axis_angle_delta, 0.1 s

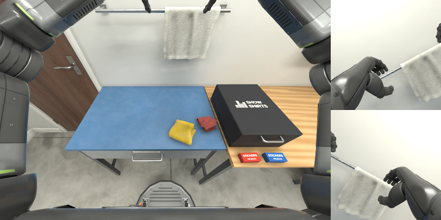R 678 -158 727, 66 18 -73, 74 1 67, 47, tips 15 16 124, 21 77 125, 4 78 125, -13 78 122, -28 80 109. L 678 63 728, 66 -17 -73, -74 0 -67, 47, tips 15 -16 124, 21 -78 125, 4 -78 125, -12 -78 122, -27 -80 109. Base. Head 0 48. Camera 78 -1 771, 66 0 -75, 0 -100 0

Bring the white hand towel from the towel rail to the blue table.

right position: -0.2 0.2 0.0; gripper: 4.7; thumb: 0.0 0.0 0.0; ring: 0.0 0.1 0.0; little: 0.0 0.0 0.0
left position: -0.2 0.2 0.1; gripper: 4.7; thumb: 0.0 0.0 0.0; ring: 0.0 0.0 0.0; little: 0.0 0.0 0.0
base: 0.4 -0.4 0.0
